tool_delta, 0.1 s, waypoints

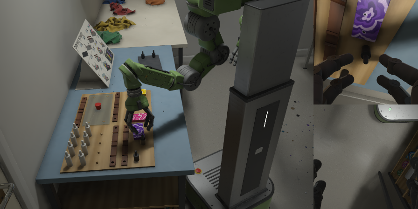R 496 864 1645, 0 100 0, -88 0 -47, 126, tips 18 -74 147, 18 74 147, -18 74 147, -18 -74 147. L -103 797 941, 10 97 -24, 92 0 38, 37, tips 18 27 147, 18 -26 147, -18 -26 146, -18 26 147. Base. Camera 887, -3 58 81, 100 5 0

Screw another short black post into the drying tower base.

R499500500 L490502503500499498501t500500501i500500500m500500500r500500500 B500500500
